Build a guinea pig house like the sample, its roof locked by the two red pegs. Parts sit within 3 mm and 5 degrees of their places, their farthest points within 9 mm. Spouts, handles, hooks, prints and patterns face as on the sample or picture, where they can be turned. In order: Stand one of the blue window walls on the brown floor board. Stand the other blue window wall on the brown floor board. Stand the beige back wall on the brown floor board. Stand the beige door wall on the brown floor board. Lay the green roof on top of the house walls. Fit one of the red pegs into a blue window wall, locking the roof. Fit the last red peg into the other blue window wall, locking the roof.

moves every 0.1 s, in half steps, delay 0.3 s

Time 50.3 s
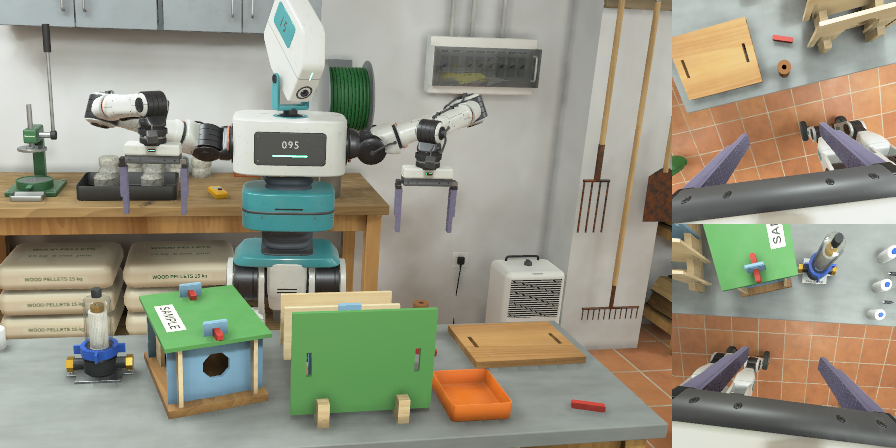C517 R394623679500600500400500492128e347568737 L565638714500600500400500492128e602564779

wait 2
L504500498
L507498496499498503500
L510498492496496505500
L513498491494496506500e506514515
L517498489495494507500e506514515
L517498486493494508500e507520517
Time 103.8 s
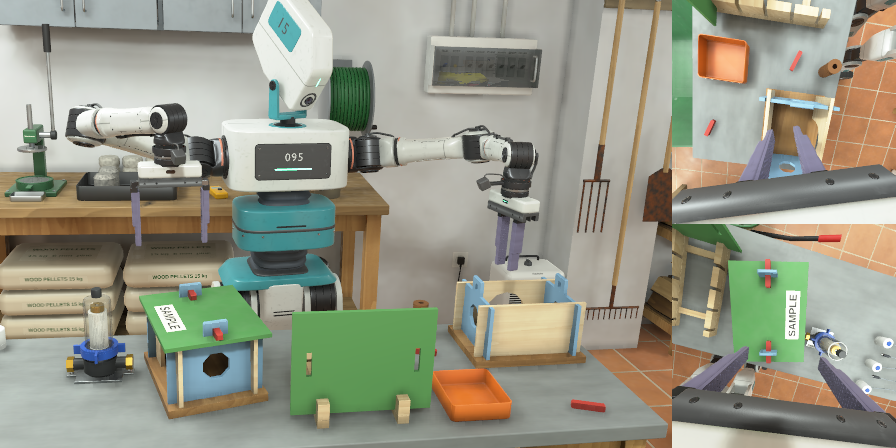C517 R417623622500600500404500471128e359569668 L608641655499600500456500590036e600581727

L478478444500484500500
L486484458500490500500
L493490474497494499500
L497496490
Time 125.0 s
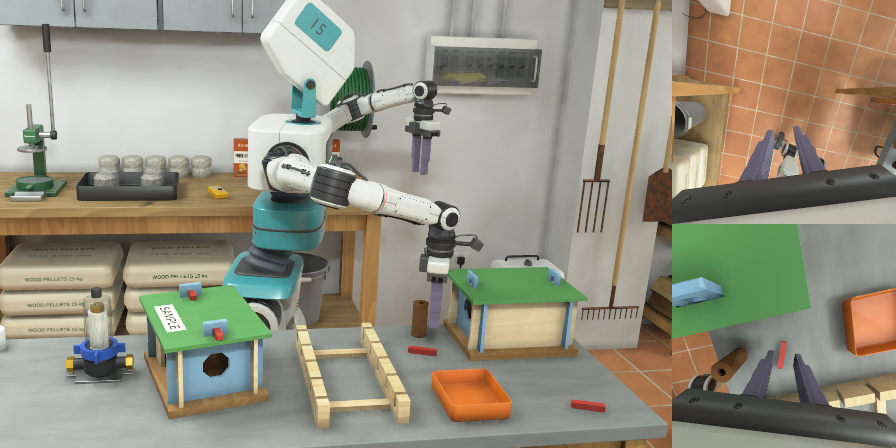C517 R568678650500600500481500402036e504587618 L575624832500600499551499414036e517579876

R500536500
R500518500
hold
hold
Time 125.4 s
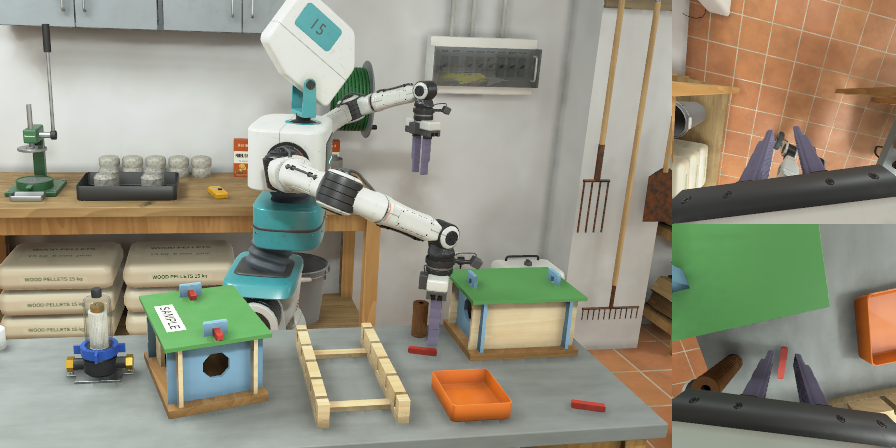C517 R568688650499600500481500402036e508591619 L575624832500600499551499414036e517579876

hold
R500512500502500499500
R500526500502498499500
R500528500
R500520500
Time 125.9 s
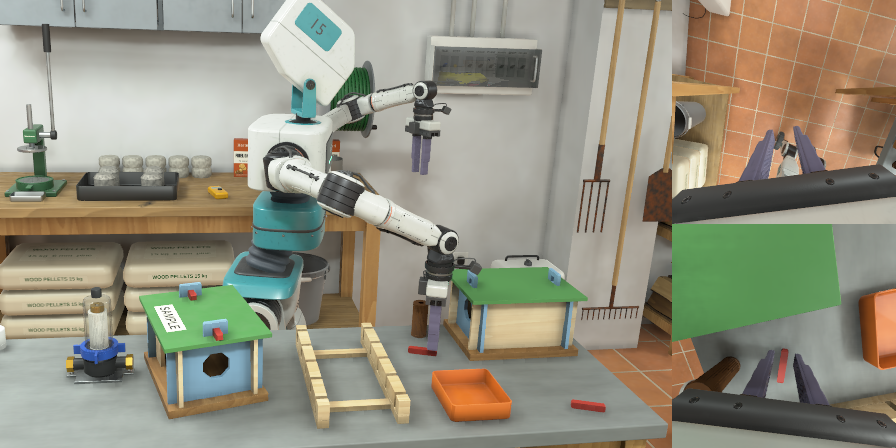C517 R568692650500600500481500402036e508592620 L575624832500600499551499414036e517579876

R500512500
hold
R500500500
R500498500500500500464
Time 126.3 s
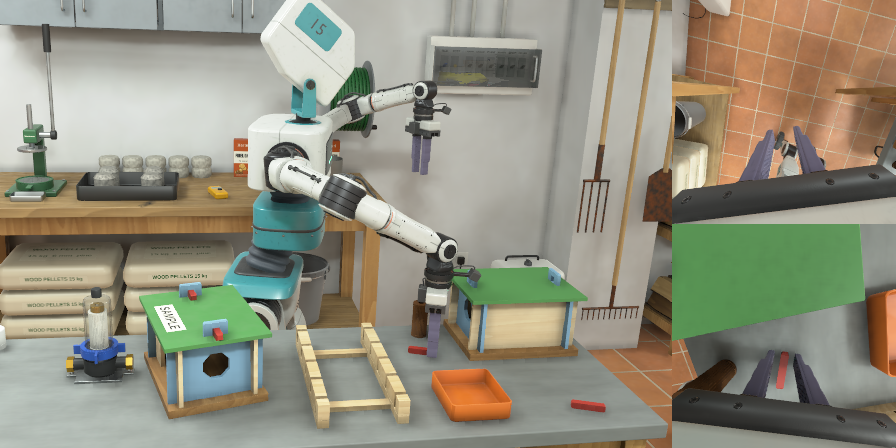C517 R568696650500600500482500402036e509594620 L575624832500600499551499414036e517579876

hold
hold
hold
hold
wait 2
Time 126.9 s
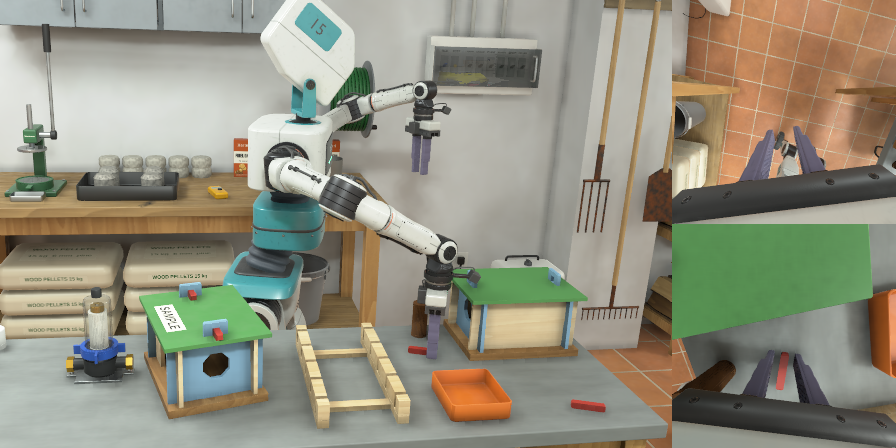C517 R568697650500600500482500402036e509594620 L575624832500600499551499414036e517579876

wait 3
R500480500
R501458502500504500500
R500446504500518500500e488476495
R502444508500534500500
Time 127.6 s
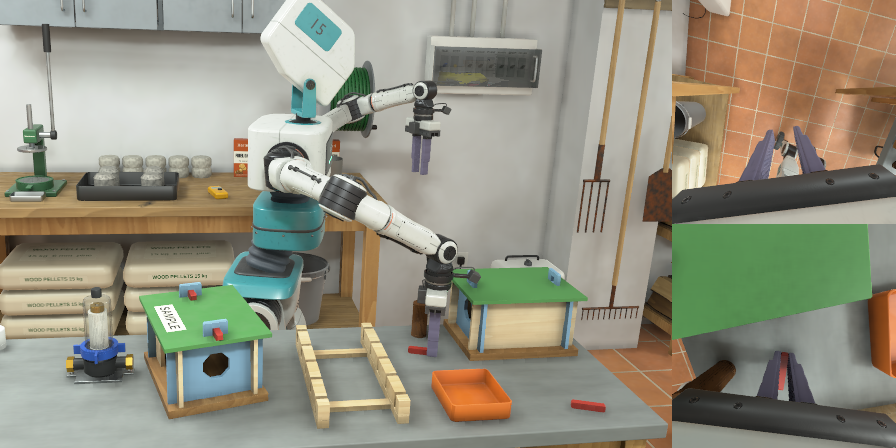C517 R568697650500600500482500402013e509594620 L575624832500600499551499414036e517579876

R503442510500550500500
R504442511500560500500
R505438513500568500500
R504436516501572502500
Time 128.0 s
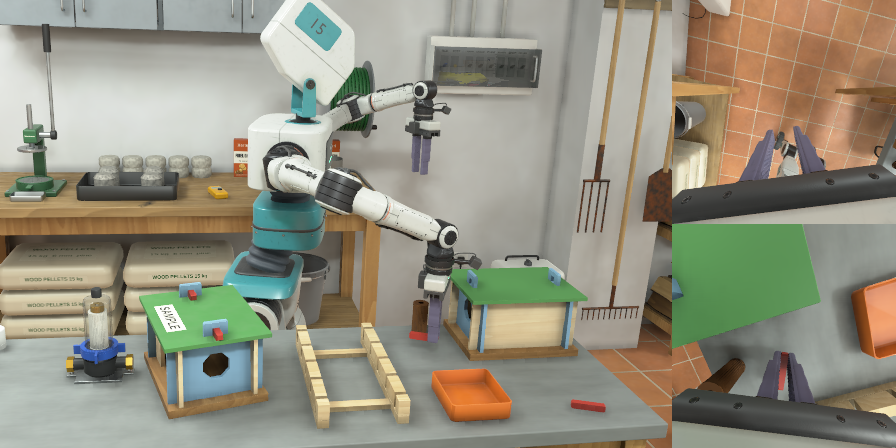C517 R569687651501600500469501405013e507590619 L575624832500600499551499414036e517579876

R504438516501574502500e503474505
R504444516501576502500
R504450516500576500500
R507456517500574500500
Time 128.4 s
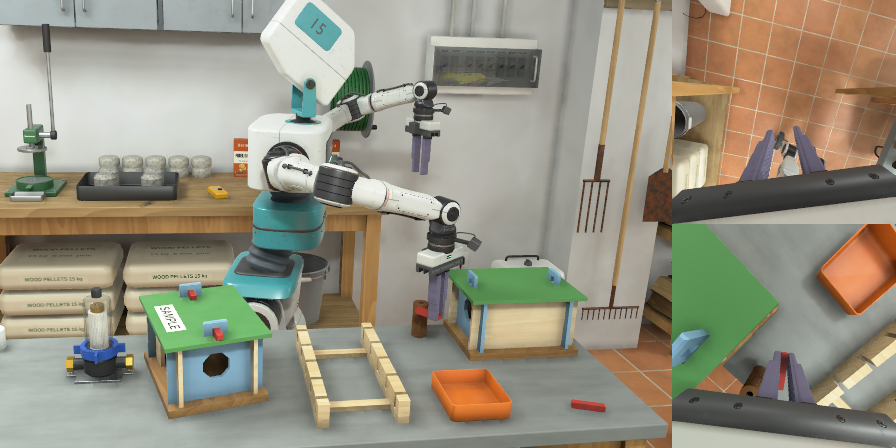C517 R569675653501600500432501426013e505586619 L575624832500600499551499414036e517579876

R506464515500574500500
R506468515500576500500e509480509
R504470516500576500500
R504474516500574500500
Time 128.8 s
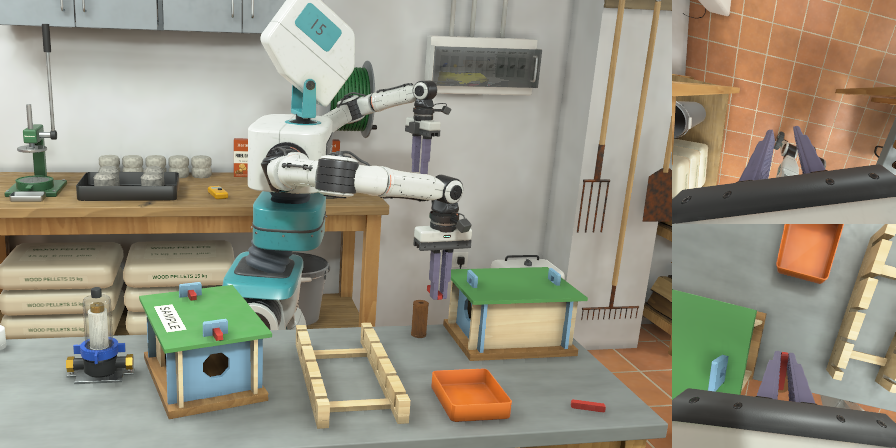C517 R570662657501600500402501481013e506582620 L575624832500600499551499414036e517579876

R504482516501574502500
R506488515501574502500
R506494515500574500500e509486509
R506498515499574498500e509488509
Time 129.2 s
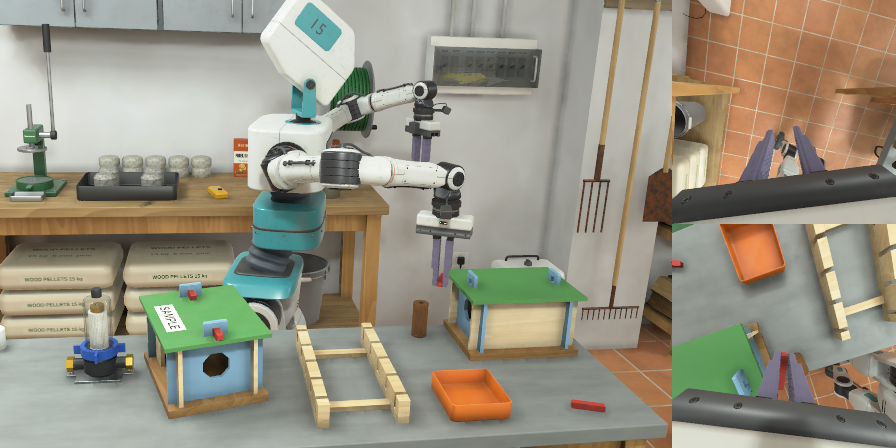C517 R571656660501600500405501530013e508578622 L575624832500600499551499414036e517579876

R503500514499568498500e509490509
R502502512500560500500
R503500510502548499500
R504500507502538499500
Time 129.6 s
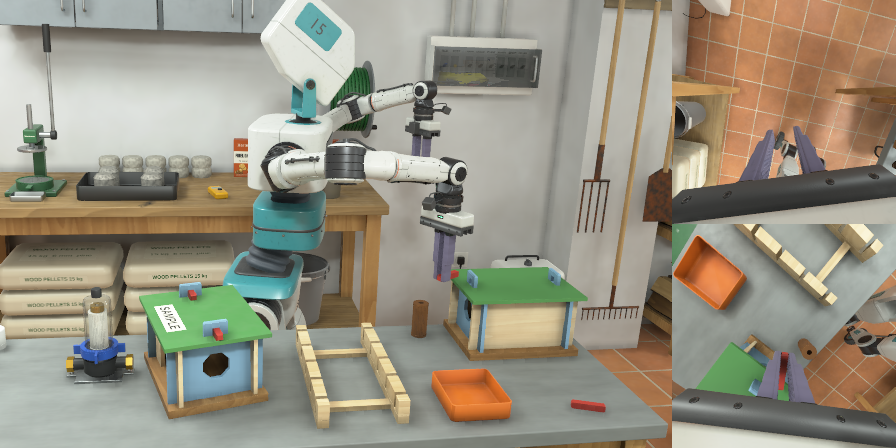C517 R573654664500600500440500580013e510576624 L575624832500600499551499414036e517579876

R503502505500528500500
R502502504500520500500
R501500502500510500500
hold
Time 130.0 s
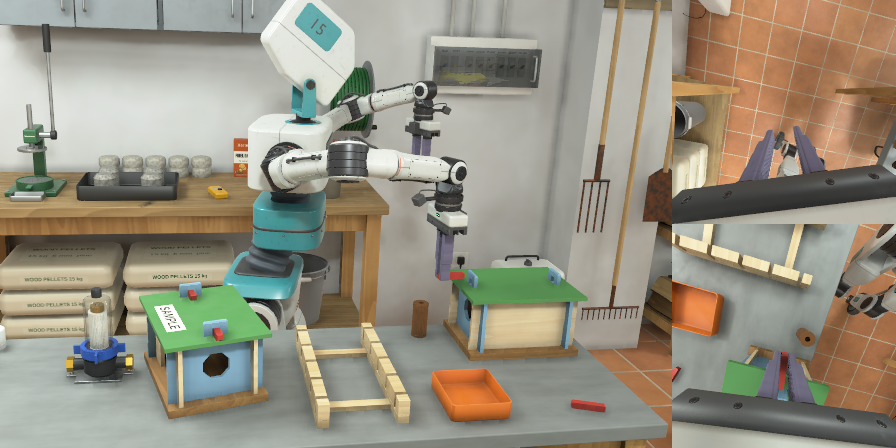C517 R573654666500600500474500597013e511575624 L575624832500600499551499414036e517579876

hold
R500512500500500500500
R503522501500502500500
R507520501
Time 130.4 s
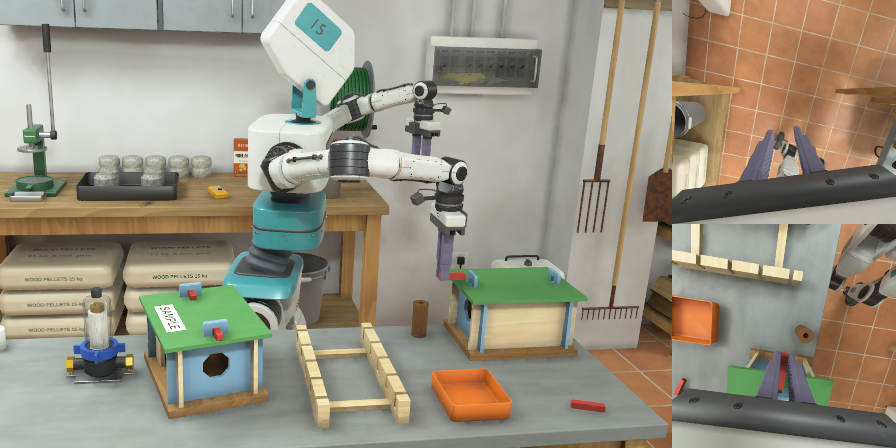C517 R573654667500600500483500599013e512575625 L575624832500600499551499414036e517579876

R512510500
R513504502
R514502504
R515500503
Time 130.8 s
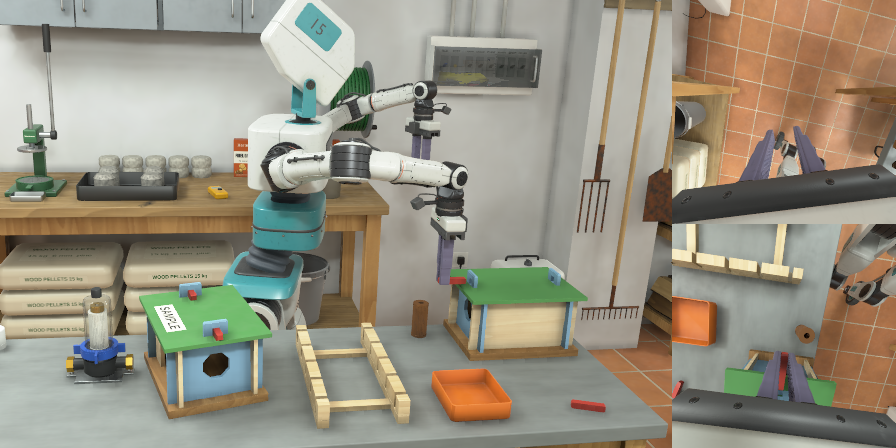C517 R574657667500600500484500599013e513576625 L575624832500600499551499414036e517579876

R515500503
R520500503
R524500503500500500500
R527500503
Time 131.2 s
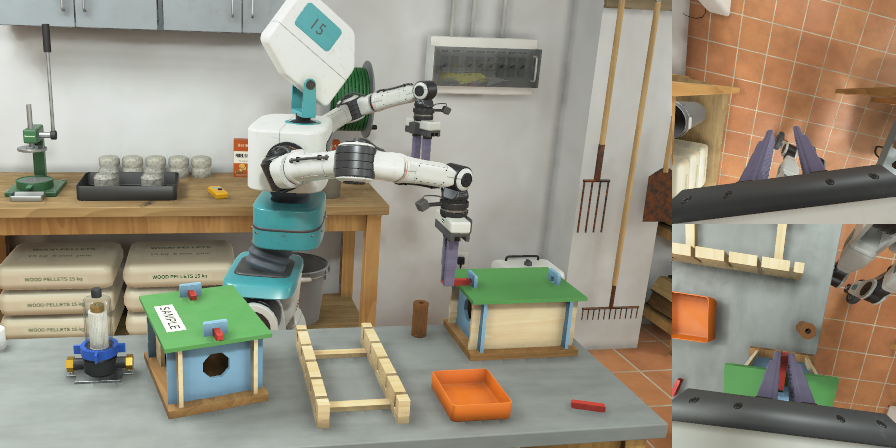C517 R577658667500600500484500599013e516576627 L575624832500600499551499414036e517579876

R528500505
R527500503
R524500503e519494517
R514500501
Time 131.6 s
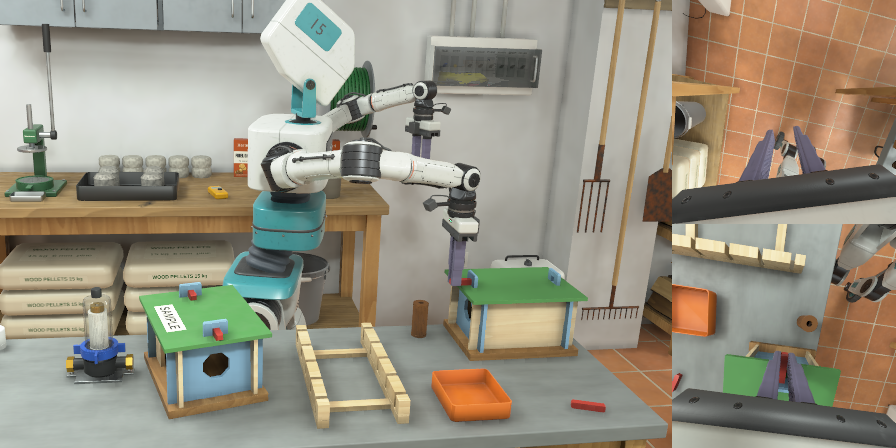C517 R581658668500600500484500599013e519576630 L575624832500600499551499414036e517579876

hold
hold
hold
hold
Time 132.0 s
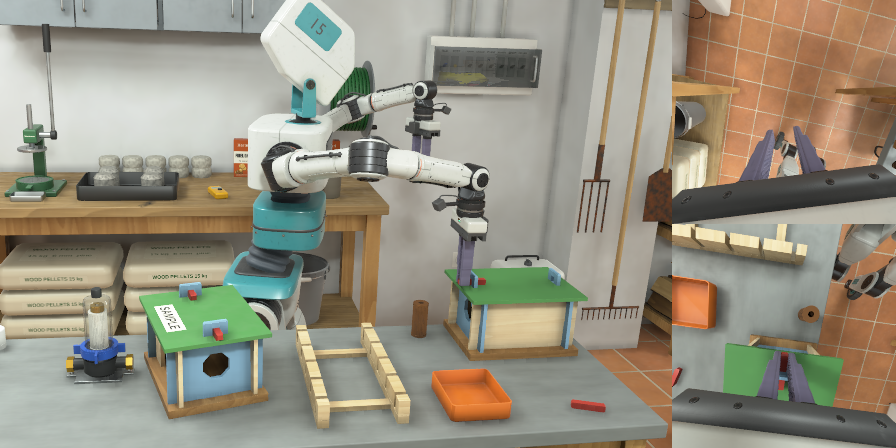C517 R587658669500600500484500599013e523575633 L575624832500600499551499414036e517579876

hold
R499500498
hold
hold
R501500497500500500523
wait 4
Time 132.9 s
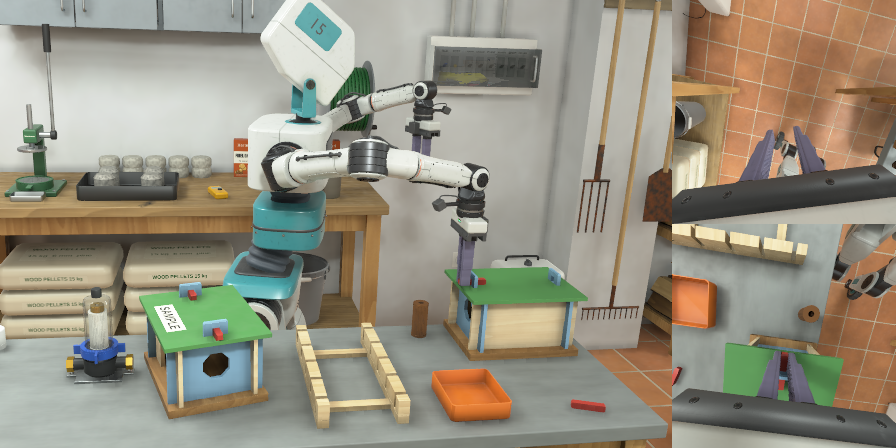C517 R587658669500600500483500599013e523575633 L575624833500600499551499414036e517579876

hold
R498488501
R498468501
R496448493500502500500
R492434477500504500500
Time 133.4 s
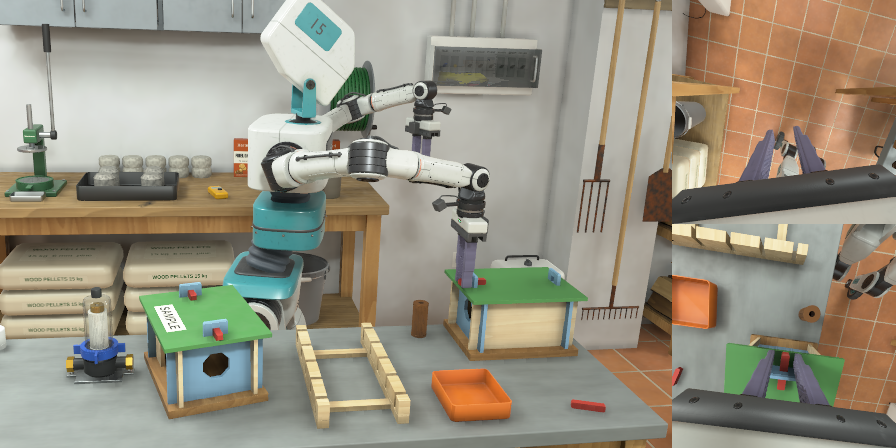C517 R587658669500600500484500599036e523575633 L575624832500600499551499414036e517579876

R484452454500508500500
R473492426501514502500
R466524409501516502500
R465534403498516501500
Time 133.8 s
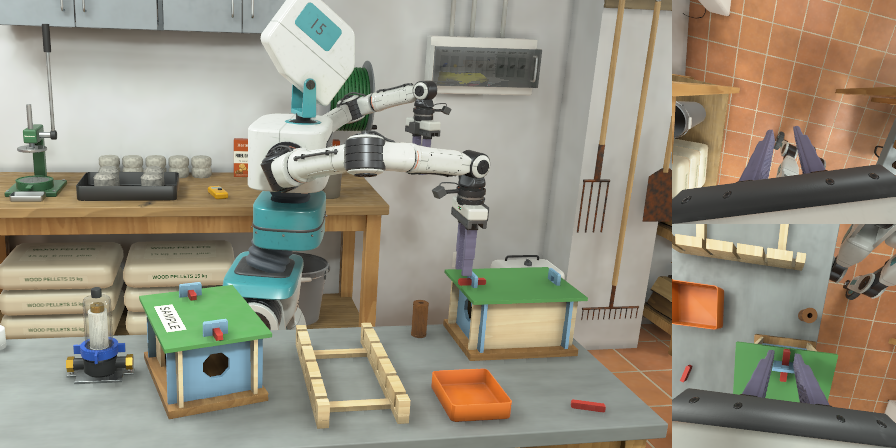C517 R586648666500600500485500599036e520572631 L575624833500600499551499414036e517579876

R463534404498516501500e447522465
R464534406500516500500e447518470
R466532405500516500500e451526472
R466534405498516501500e454536475
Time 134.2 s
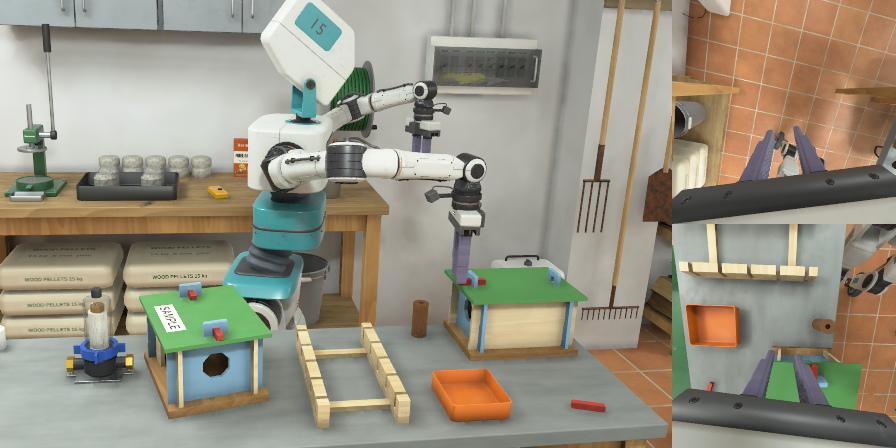C517 R580649651500600501494499600036e509576623 L575624832500600499551499414036e517579876

R466534405498516501500e459536479
R465532403498516501500
R465532403497516499500
R466534405499516498500
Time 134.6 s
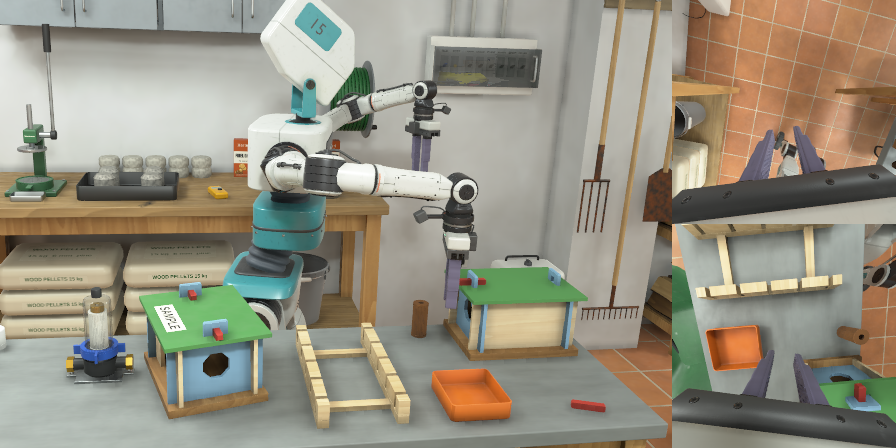C517 R572657628500600501508499600036e498582616 L575623832500600499551499414036e517579876

R466534405500516500500
R464532406498518501500
R466532405498518501500
R466532405497516499500
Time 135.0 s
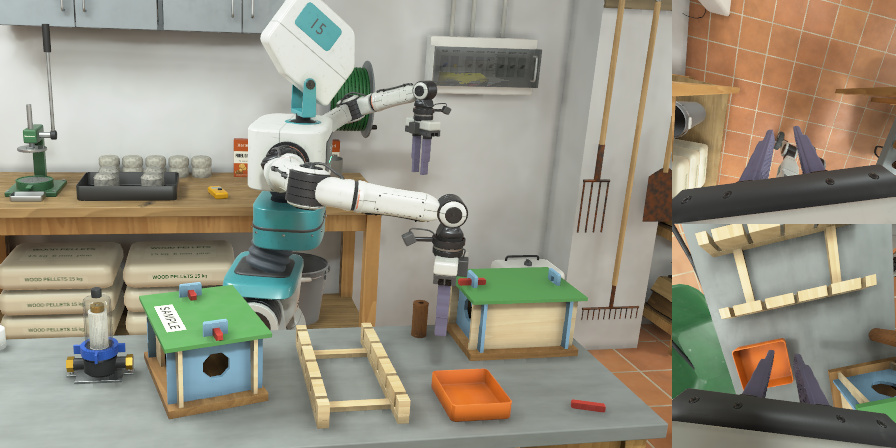C517 R564664606500600500520500598036e490588613 L575624832500600499551499414036e517579876

R468530408497514499500
R470528416500514500500
R476524431500512500500
R484518450497508499500
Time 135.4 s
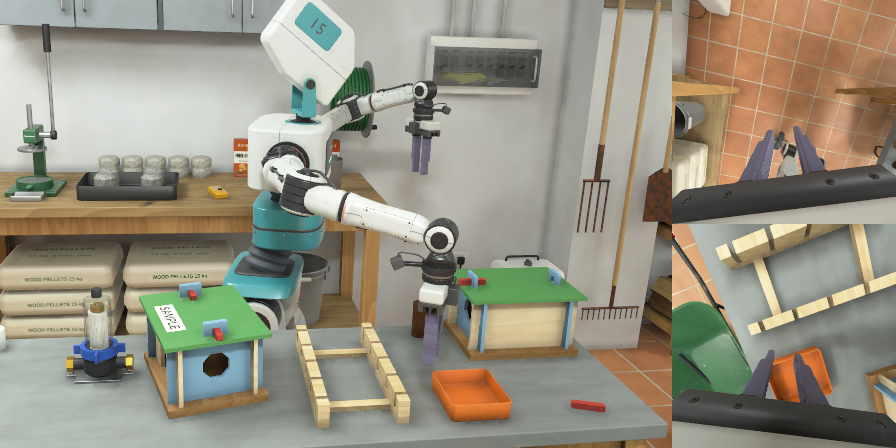C517 R558670588500600501531500595036e488591613 L575624832500600499551499414036e517579876

R490510469497504499500
hold
hold
hold
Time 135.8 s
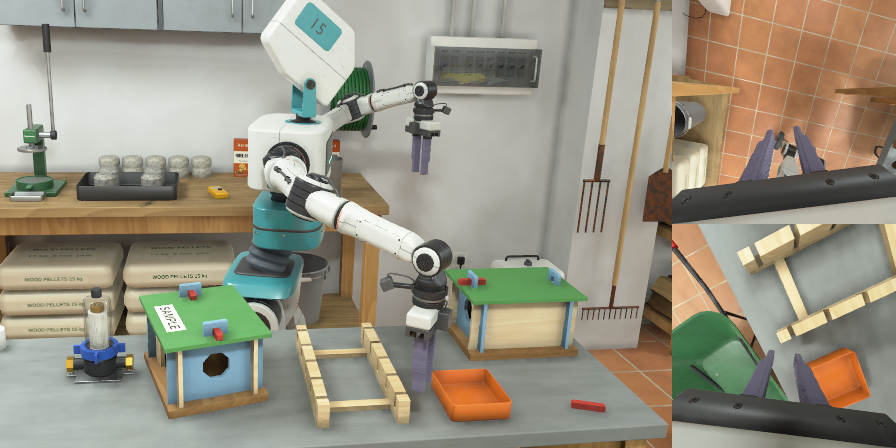C517 R551677570500600501541500591036e492593614 L575624832500600499551499414036e517579876

hold
hold
hold
hold
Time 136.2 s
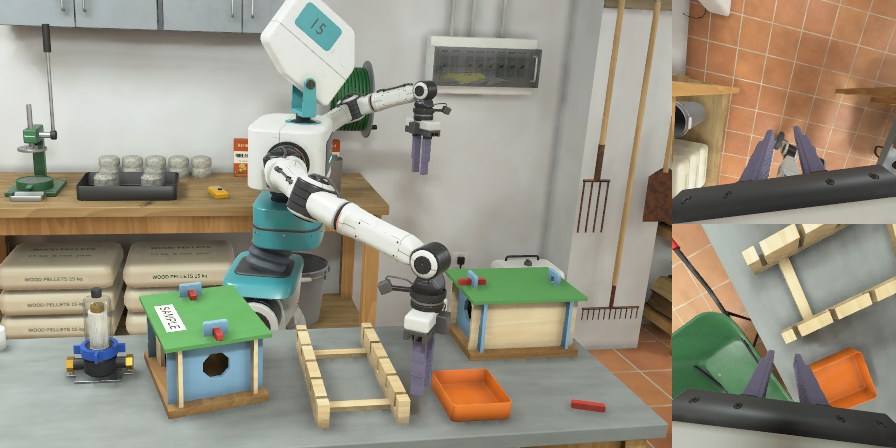C517 R551677569500600500541500591036e493593614 L575624832500600499551499414036e517579876

hold
B503500502
B513500507
B527500515
R505502502 B541501523
R506502503 B551501530
B558502533
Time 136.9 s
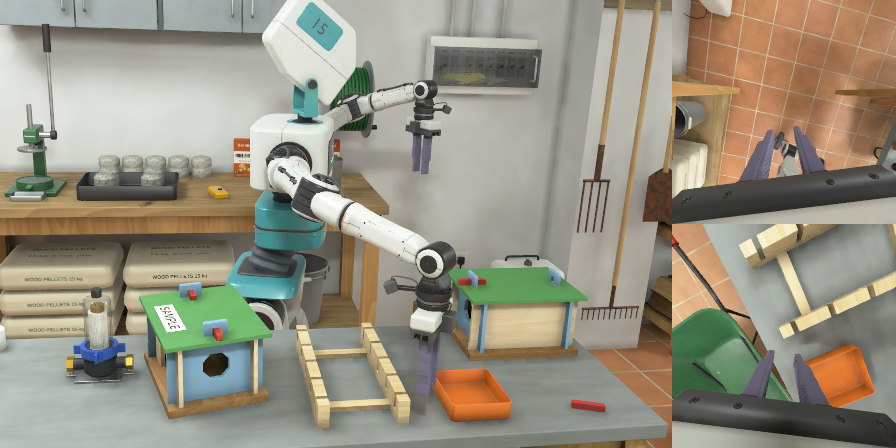C517 R556677570501600500540500592036e496593614 L577623834501600499552499415036e518579876

R503500501 B561502535
B559502534
B554502532
B546501527
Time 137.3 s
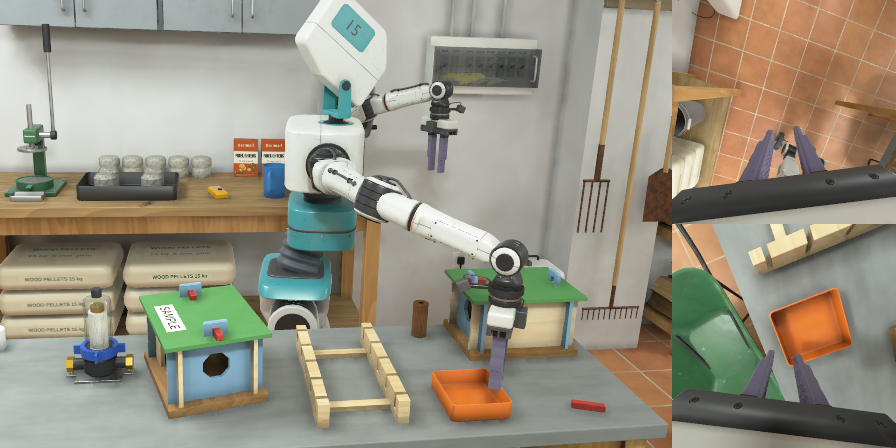C517 R596677579500600500532500595036e528593616 L592623843501600499560499420036e528579879

B535501520
R496500497 B522500512
B508500505
hold
